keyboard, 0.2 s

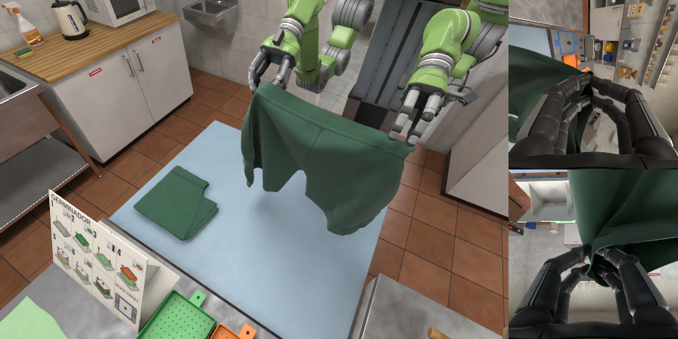R 19 358 535, -42 57 -71, 86 0 -51, 0, tips 18 -9 148, 18 6 148, -18 5 148, -18 -9 148. L 298 354 371, -44 52 -74, -26 -86 -44, 0, tips 17 1 142, 18 -9 147, -18 -9 147, -18 3 142. Base. Camera 1764, 0 77 64, 100 -1 0

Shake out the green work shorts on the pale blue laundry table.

R> a24 r48 s40 L> a24 r48 s40
